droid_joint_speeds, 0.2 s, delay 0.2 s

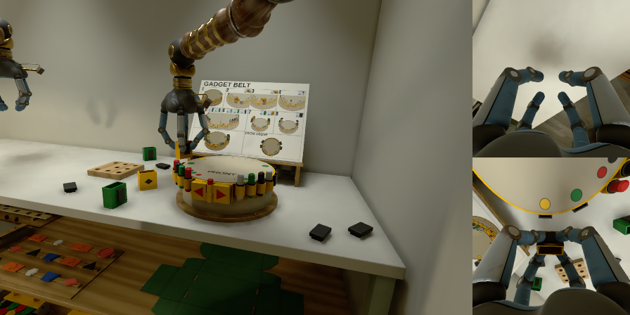R joints 55 61 -108 101 57 -78 -55, 611 -229 133, 3 1 -100, -33 94 1, 36, tips 0 -29 176, 27 -2 176, -1 26 176, -27 -1 177. L joints 12 27 20 90 -10 -116 56, 640 518 216, 0 0 -100, 0 -100 0, 50, tips 0 35 179, 34 0 178, 0 -35 179, -35 0 179. Torso joints 612. Base. Camera -139 -578 303, 95 21 -25, 23 -97 4

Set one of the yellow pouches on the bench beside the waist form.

[-0.16, -0.19, -0.04, -0.32, -0.12, 0.20, -0.05, 0.89, 0.000, 0.000, 0.000, 0.000, 0.000, 0.000, 0.000, 0.000, 0.000, 0.000, 0.000, 0.000, 0.00, 0.00, 0.00, 0.00, 0.00, 0.00, 0.00, 0.74, 0.000, 0.000, 0.000, 0.000, 0.000, 0.000, 0.000, 0.000, 0.000, 0.000, 0.000, 0.000, 0.000, 0.000, 0.000, 0.00]
